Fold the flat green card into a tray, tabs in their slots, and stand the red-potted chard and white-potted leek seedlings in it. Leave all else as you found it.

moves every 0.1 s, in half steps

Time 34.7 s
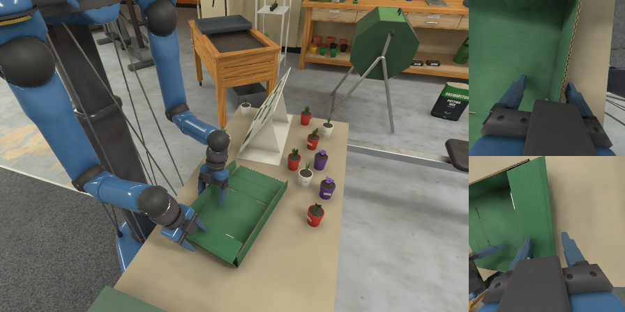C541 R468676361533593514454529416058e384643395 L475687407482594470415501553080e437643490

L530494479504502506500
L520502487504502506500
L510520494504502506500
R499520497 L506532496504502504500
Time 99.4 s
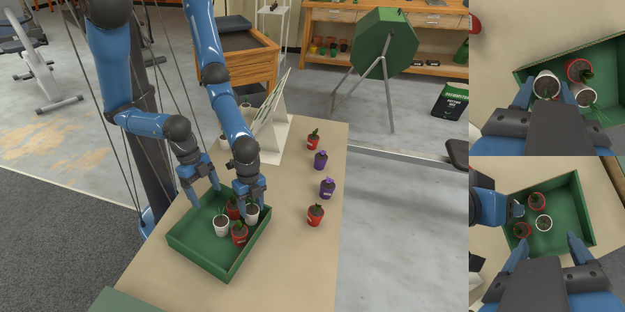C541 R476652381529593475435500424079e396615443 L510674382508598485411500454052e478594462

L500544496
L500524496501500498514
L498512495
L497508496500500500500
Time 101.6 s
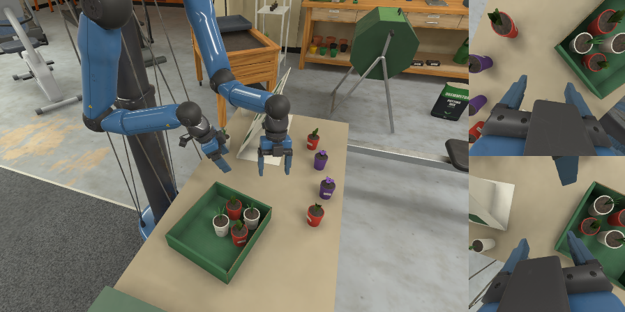C541 R491652424543590511514506401079e384613431 L531656411499598480400498497078e483609485

R518502558502462496500 L546502565497530501500
R517502560502462496500 L545504567497528501500
R513502560503464495500 L545502567498528499500
R502500559504464496500 L545502567500530500500
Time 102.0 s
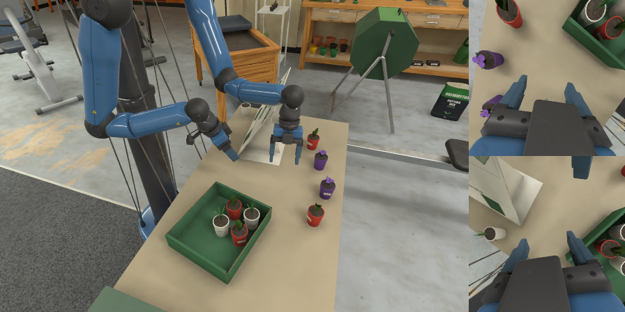C541 R494652438541588524541506409079e388615424 L542656426494597478402498519078e487611493

R492500561504464497500 L545500567500530500500
R487502563502464496500 L546500565500528500500
R485502562503464495500 L543502566500528500500
R486502560504464496500 L545502567497530501500
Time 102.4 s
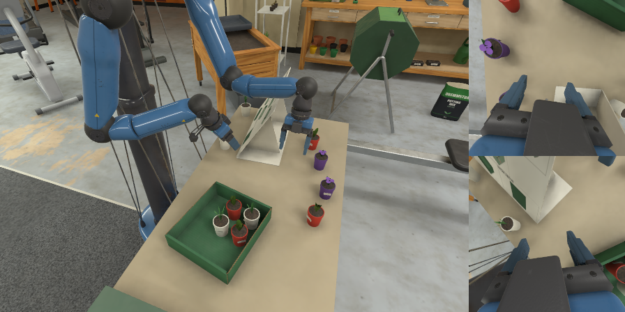C541 R492652452535586536564506424079e390616419 L552656441489597479409498541078e492611497

R486502560504464497500 L545500567497530501500
R485502562502464496500 L545500567498530499500
R487502563502464496500 L545502567500530500500
R486506560502464496500 L545500567500528500500
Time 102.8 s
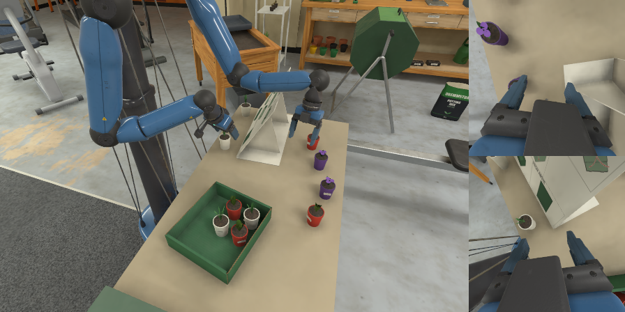C541 R490652466526585545583505444079e395617415 L563656457483597481420498560078e498609501

R486510560503464495500 L545500567498528499500
R486512560504464496500 L545500567498530499500
R485510562504462497500 L544500569500530500500
R483510561502462496500 L544500569500530500500
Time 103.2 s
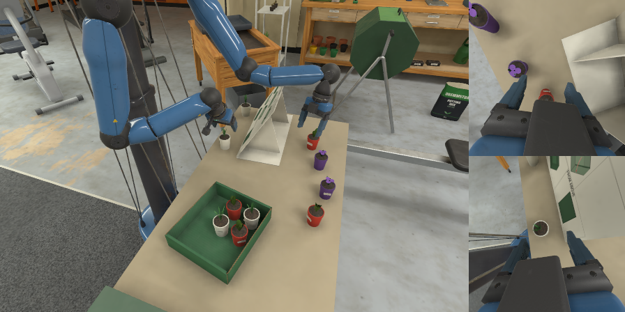C541 R487654480514584553595503470079e402619415 L574656472479596484436499577078e507605505

R484512559502464496500 L545500567498530499500
R484512559502464496500 L545500567497528501500
R486510555504466497500 L539500564498526499500
R490506533504480497500 L522500540500518500500
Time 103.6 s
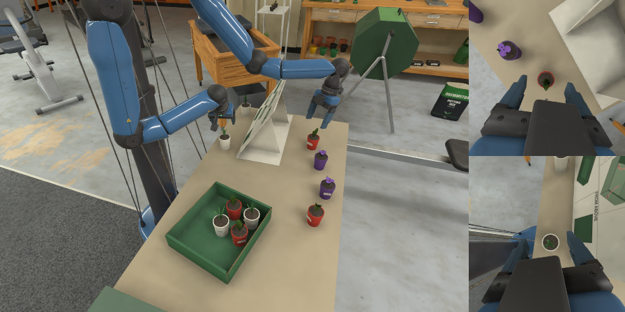C541 R485656493502583556600501495079e411620417 L584657486475596486453500588078e516599509

hold
L496498498501500498500
hold
R497502496500500500500 L495498497
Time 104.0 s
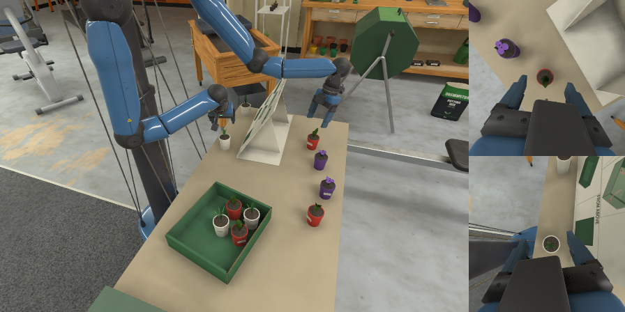C541 R484656493502583556600500496079e412620417 L584657487475596487454500589078e517598510

hold
R498502499 L494500499
L494498499
R496502498
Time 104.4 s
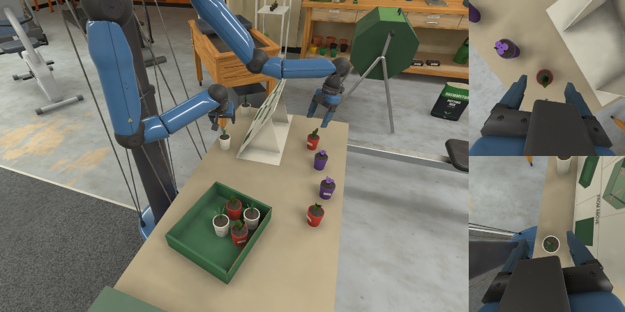C541 R485656493502583556600500496079e412620417 L584656487475596487454500589078e517598510

hold
hold
hold
R499542497 L496538498
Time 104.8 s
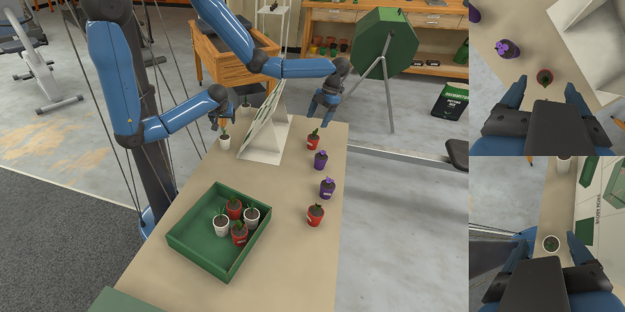C541 R484656493502583556600500496079e412620417 L584656486475596487454500589078e517598510

R501580498 L496576498
R500590496 L493586496
R500582496 L495578497
R499562497 L494558499
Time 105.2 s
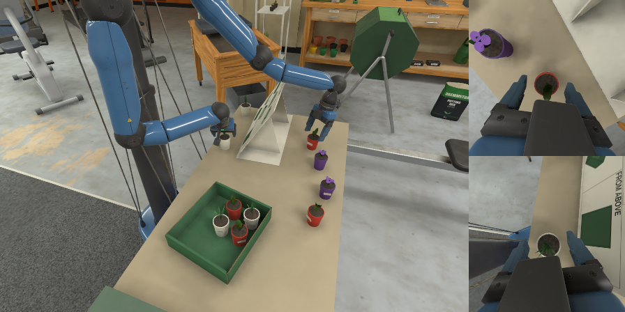C541 R485676493502583556600501496079e412620417 L584676486475596487454500589078e521595509

R499536497500500500473 L490530502500500500473
R496518498 L488512501
R496510498
L488498501
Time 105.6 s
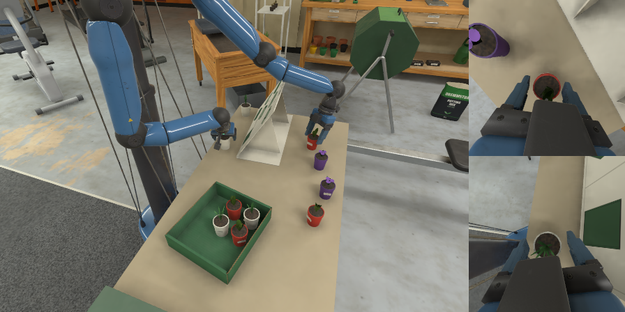C541 R485679493502583556600501496079e413620418 L584679486475596487454500589067e524592508

hold
hold
R498502499500500500497
hold
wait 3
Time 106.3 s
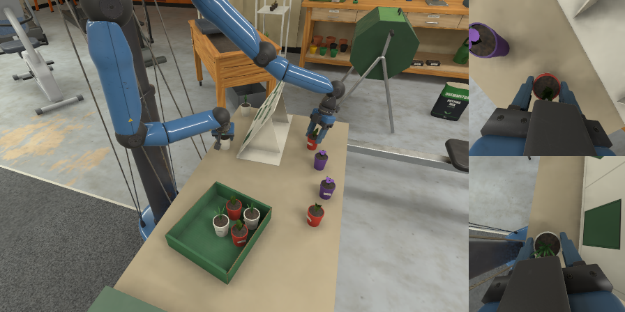C541 R485679493502583556600501496052e413620418 L584679486475596487454500589052e524591508

R496478498 L492472498
R496456498 L494450499501500498500
R496446498 L492442498
R496446498 L494442499499500497500
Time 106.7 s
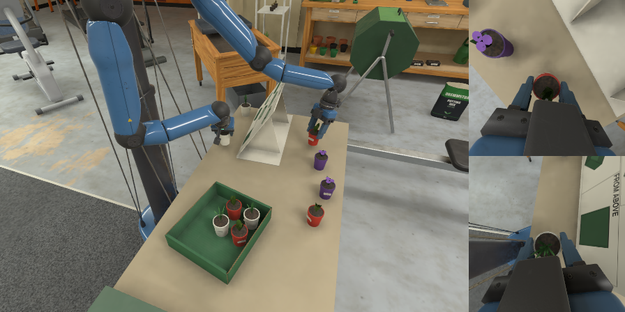C541 R485671493502583556600501496052e412620417 L584671486475596487454500589052e519596509

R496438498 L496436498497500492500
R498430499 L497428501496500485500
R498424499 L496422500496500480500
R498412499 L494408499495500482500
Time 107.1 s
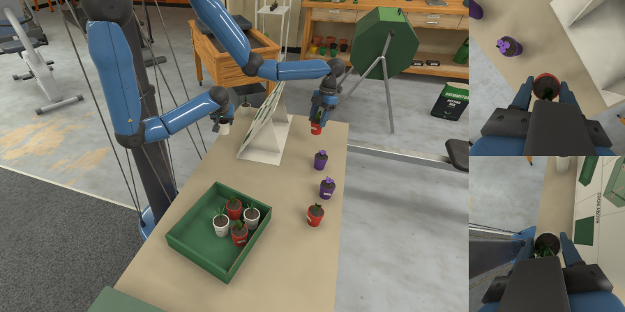C541 R485656493502583556600501496052e413620418 L584656486486598485454507588052e512603511

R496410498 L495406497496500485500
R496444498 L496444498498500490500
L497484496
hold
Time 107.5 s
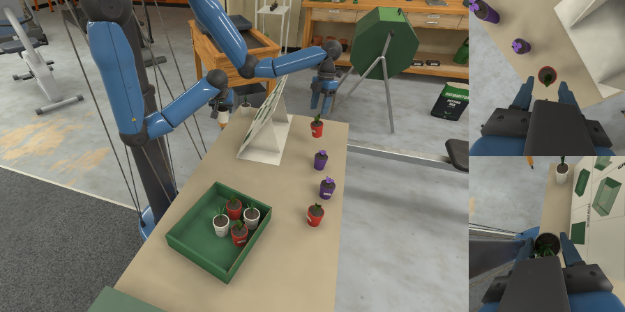C541 R485643493502583556600501495052e415621419 L584643486493598483455512588051e509604511

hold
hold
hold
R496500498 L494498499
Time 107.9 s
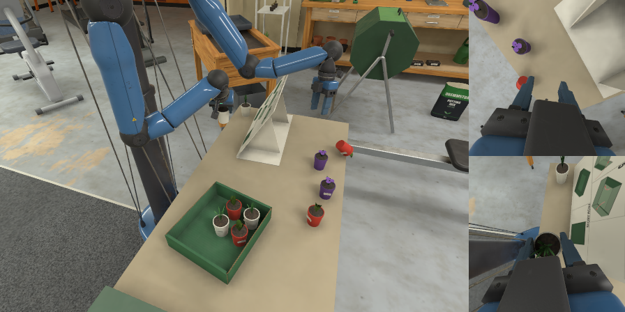C541 R485643493502583556600501496052e415621419 L584643486493598483455512588051e510604511

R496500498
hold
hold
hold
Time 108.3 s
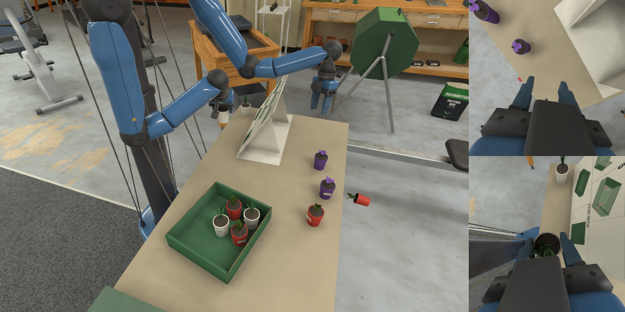C541 R485643493502583556600501496052e415621419 L584643486493598483455512588051e509604511

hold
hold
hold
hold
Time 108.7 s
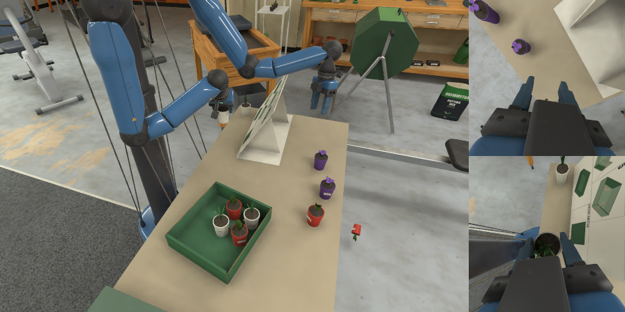C541 R485643493502583556600501496052e415621419 L584643486493598483455512588051e509604511

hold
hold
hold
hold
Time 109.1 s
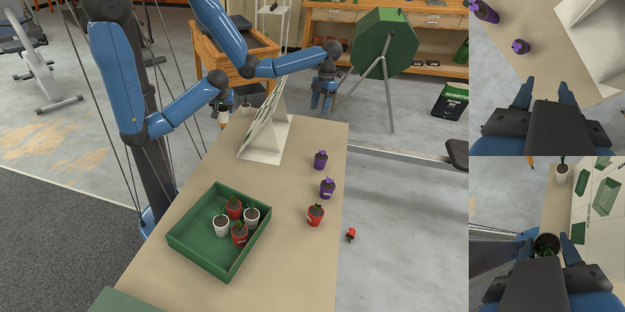C541 R485643493502583556600501496052e415621419 L584643486493598483455512588051e509604511

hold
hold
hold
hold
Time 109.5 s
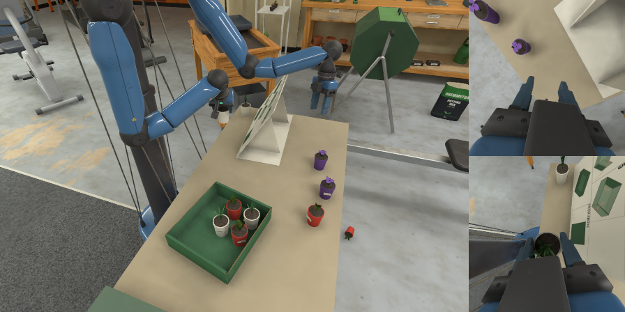C541 R485643493502583556600501496052e415621419 L584643486493598483455512588051e509604511

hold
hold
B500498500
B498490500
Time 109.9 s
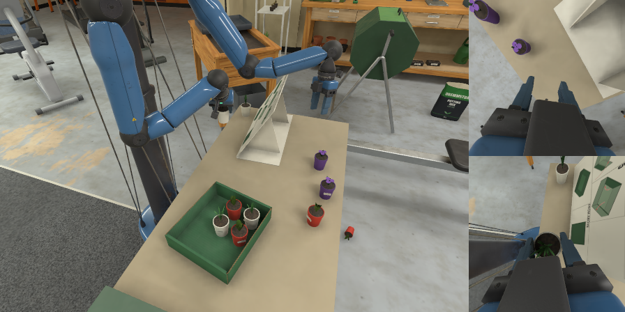C541 R485643493502583556600501496052e415621419 L584643486493598483455512588051e509604511

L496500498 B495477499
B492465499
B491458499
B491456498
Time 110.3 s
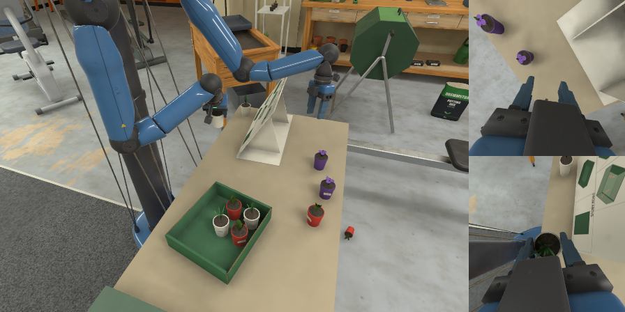C541 R478643482502583556600501496052e409621409 L577643476493598483454512588051e503604501

B492457495
B495470498
B498488501
hold
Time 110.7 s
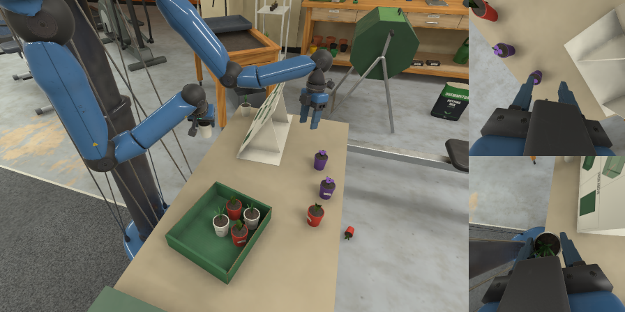C541 R469642467503582557600500495052e403621398 L568642459493598484455511589051e497603488

hold
hold
hold
hold
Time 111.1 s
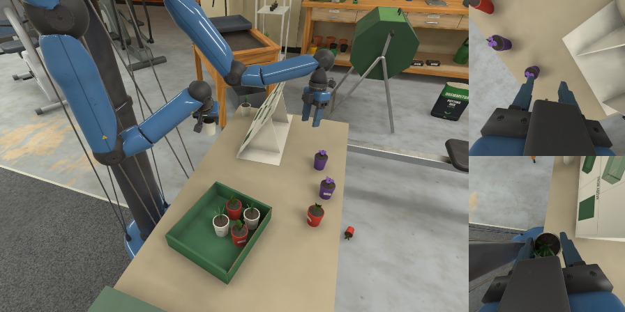C541 R472643472502583556600501495052e405621399 L570643465493598482455513588051e498603490

hold
hold
hold
hold
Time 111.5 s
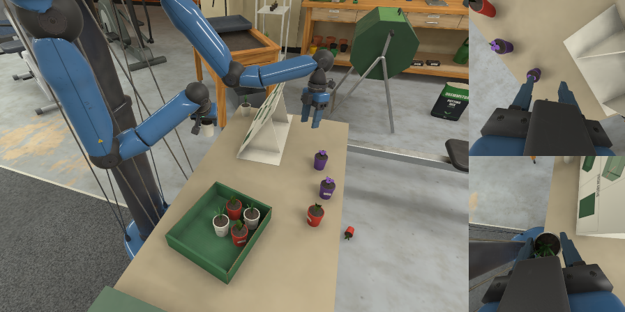C541 R471643470502583556600501495052e404621399 L570643462493598483455512589051e497603489

R491502460500508500500
R482502411500518500500
R477502393500522500500
R479502394500520500500
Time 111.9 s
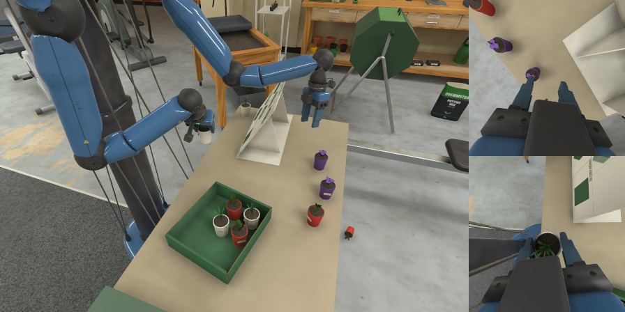C541 R469643458507583556599501486052e393620395 L570643463493598483455512588051e497603490

R482502397500520500500
R485502401498522499500
R485504401498522499500
R484504398498520499500
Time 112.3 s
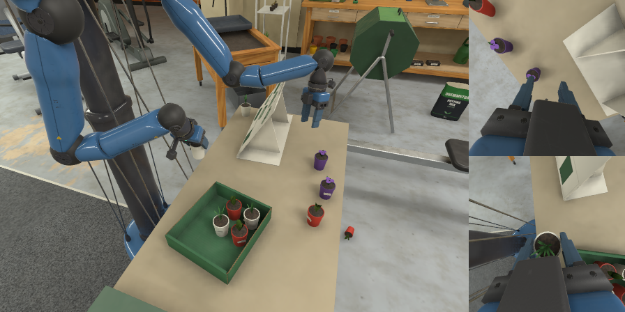C541 R464643433517583554595501469052e377616400 L570643463493598483455512589051e497603489

R485502396498520499500
R492502395500522500500
R507504396499522502500
R522504397497520501500
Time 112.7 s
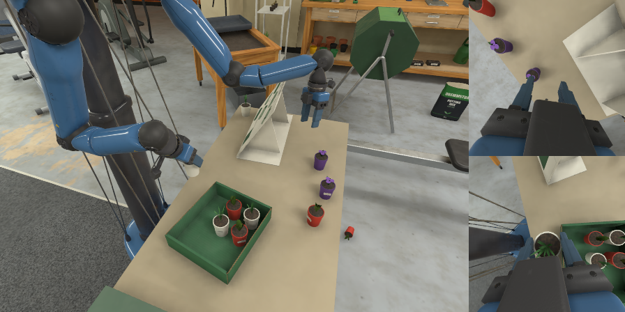C541 R463643410525583550589501454052e378615413 L569642463493598483455512589051e497603489

R531502397496520498500
R531506397496520496500
R529522401496520498500
R528538404501522503500
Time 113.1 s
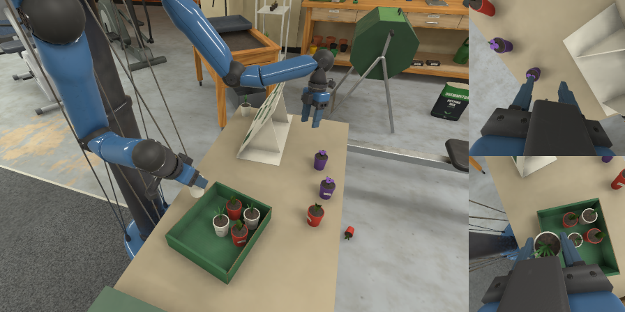C541 R469645388534583545581498441052e392619413 L570643463493598483455512589051e497603489

R526548408503522504500
R526554408499522502500
R525556410497522501500
R524552416498520499500
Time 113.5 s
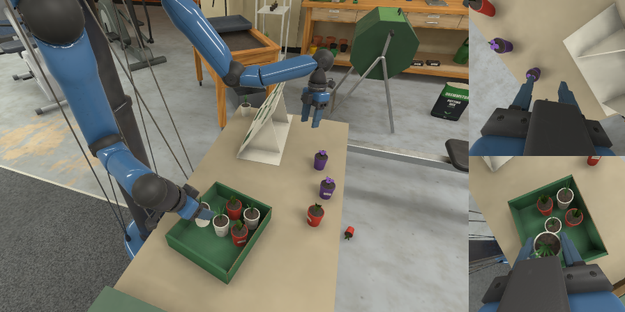C541 R475656369539583540570501429052e401621406 L570643463493598483455512589051e497603489

R515532447498512499500
R505512480
hold
hold
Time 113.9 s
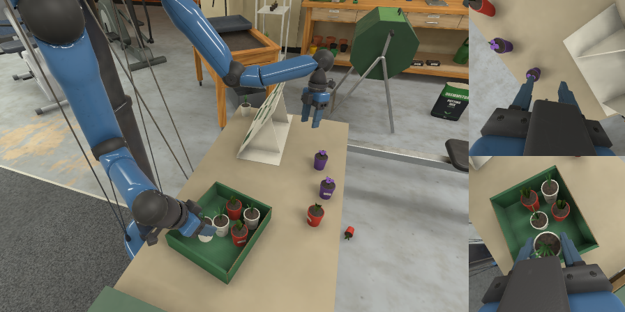C541 R477660362542583537567500425052e404621403 L570643463493598483455512589051e497603489

hold
hold
R502502501
hold
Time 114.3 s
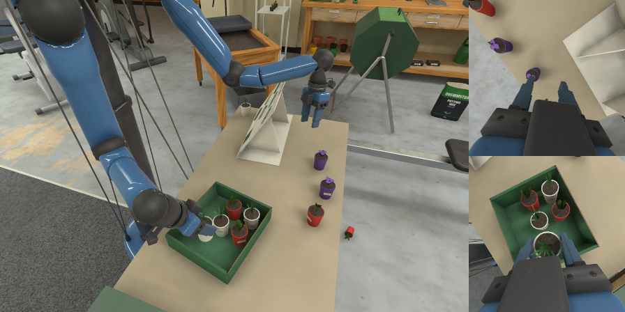C541 R477660362542583537567500425052e404621403 L570643463493598483455512589051e497603489

R502502501
hold
hold
hold
R497542496
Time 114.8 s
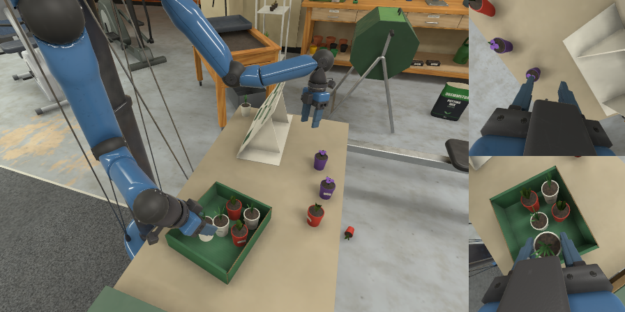C541 R477660362542583537567500425052e404621403 L570643463493598483455512589051e497603489

R496580494
R497584496
R499566497
R498542499
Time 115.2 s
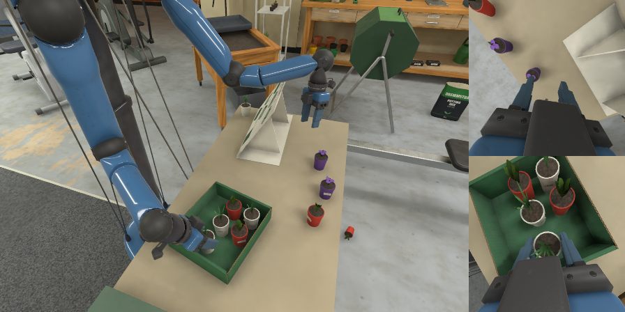C541 R477677361542583537567500425052e404621403 L570643463493598483455512589051e497603489

R497522501500502500514
R499510502
R500506500
hold
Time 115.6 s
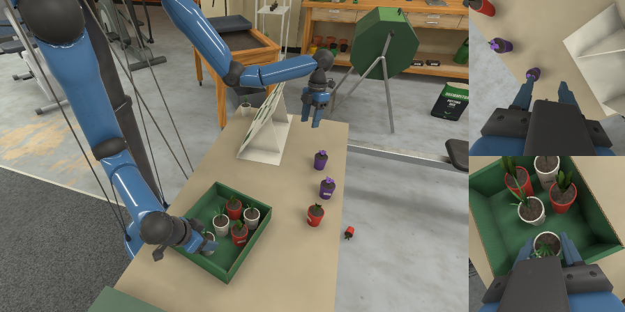C541 R476679361542583537566500425052e404621403 L570643463493598483455512589051e497603489

hold
hold
hold
hold
hold
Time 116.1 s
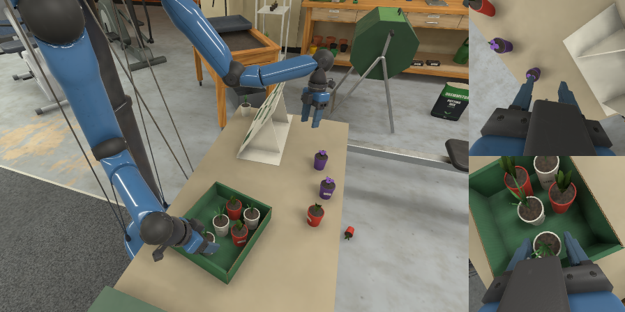C541 R476679361542583537566500425066e404621403 L570643463493598483455512589051e497603489

R500456500
R502412501500500500512
R511406501499502502500
R526420502501508503500
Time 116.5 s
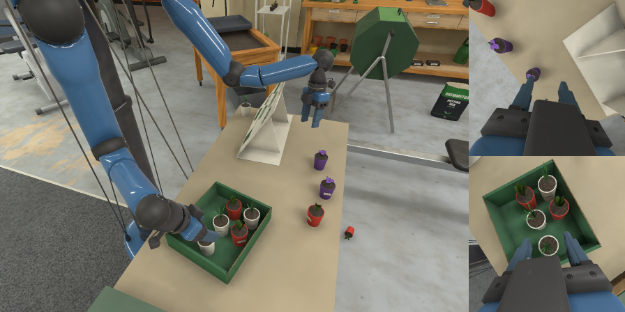C541 R478662361542583536565500424066e404621403 L570643463493598483455512589051e497603489

R560448501500518504500
R592476499499528506500
R606494499499532506500
R608500498499532506500
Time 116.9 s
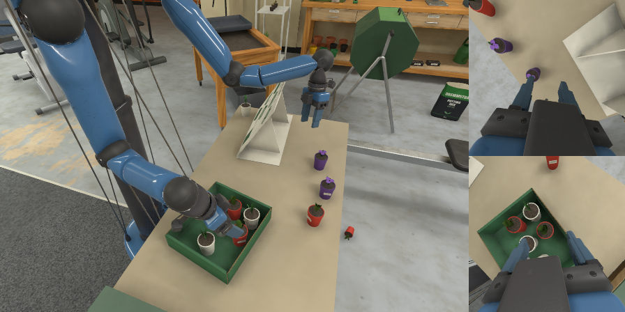C541 R498656361544586526548502412078e410621397 L570643463493598483455512589051e497603489

R607502500499534506500
R607502500499534506500
R605504501497534505500
R602504506497534505500
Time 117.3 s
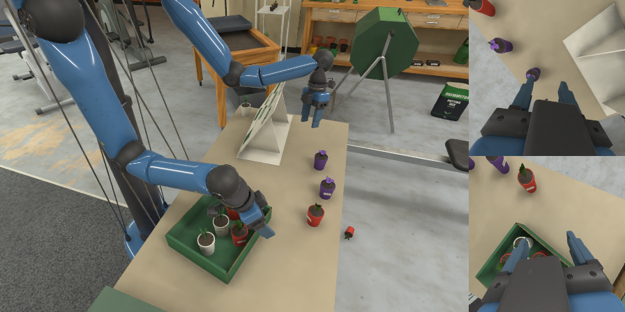C541 R518656361545588515527503404078e423619391 L570643463493598483455512589051e497603489

R598504524499534506500
R593502542499534506500
R589502551497532505500
R588502553497532505500
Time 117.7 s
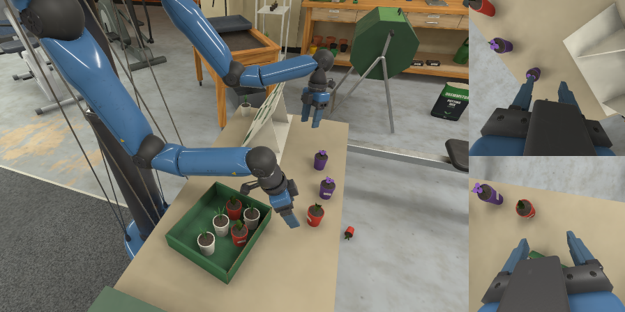C541 R542657370543590502499503400078e438615390 L570643463493598483455512589051e497603489

R588502553499534506500
R586500552499534506500
R586498552497532505500
R581498547497530505500
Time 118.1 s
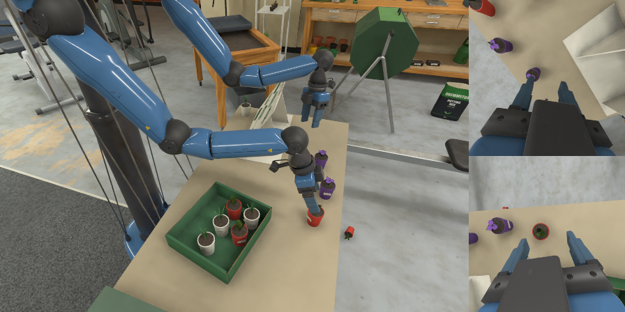C541 R561656382537592490474500403078e457605394 L570643463493598483455512589051e497603489

R550498529500520504500
R515500510
hold
hold
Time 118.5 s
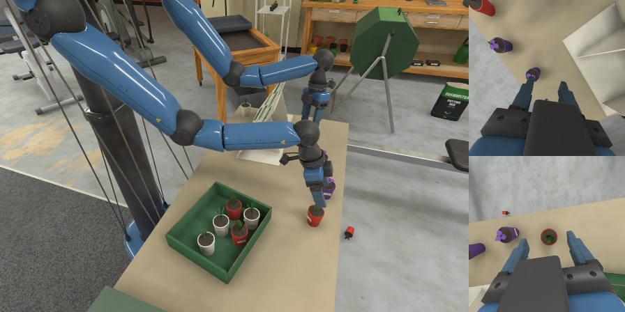C541 R565656384535593488468500405078e465600396 L570643463493598483455512589051e497603489

hold
hold
hold
hold
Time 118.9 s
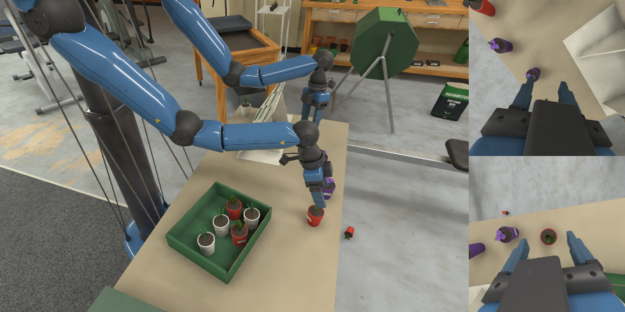C541 R565656384535593488468500405078e464600396 L570643463493598483455512589051e497603489

hold
hold
R497542501
R497580501
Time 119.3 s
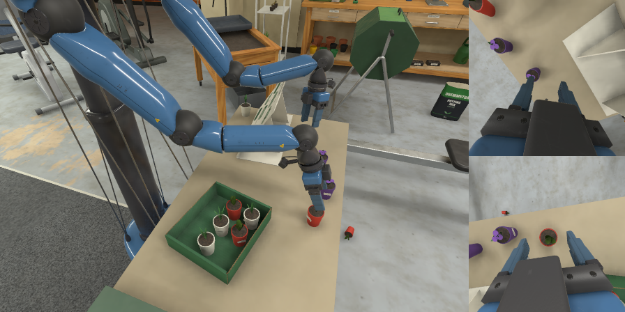C541 R565662384535593488468500405078e465600396 L569643463493598483455512589051e497603489

R500596500
R502588501
R500562500
R500534500500500500473
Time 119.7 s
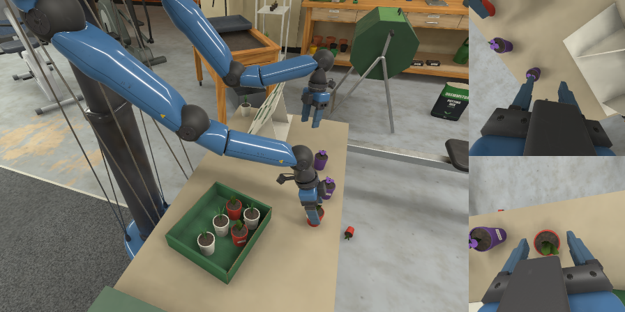C541 R565677384535593488468500405078e469596396 L570643463493598483455512589051e497603489

R500516500
hold
R502504501
hold
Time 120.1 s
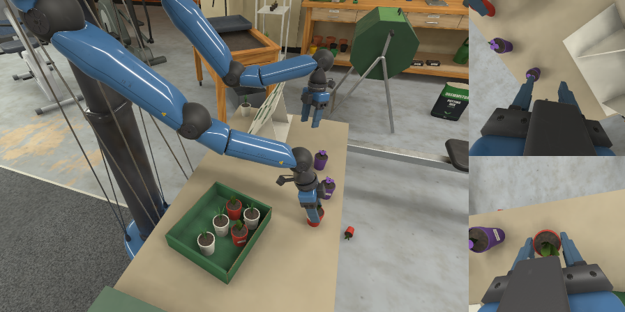C541 R565679384535593488468500405052e471594396 L570643463493598483455512589051e497603489

hold
R500502500500500500497
hold
hold
